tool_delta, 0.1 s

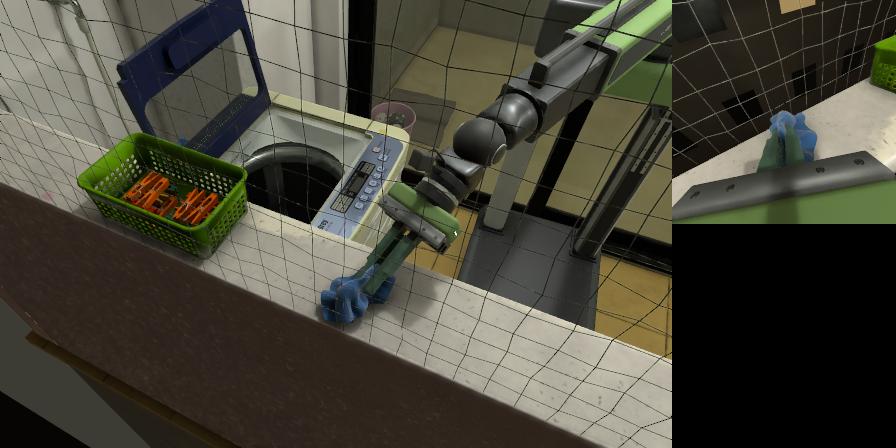R 40 575 388, -63 49 -60, -69 0 73, 7. Camera 1755, -1 76 65, 100 1 0

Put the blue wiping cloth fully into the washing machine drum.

R526500469500519500499
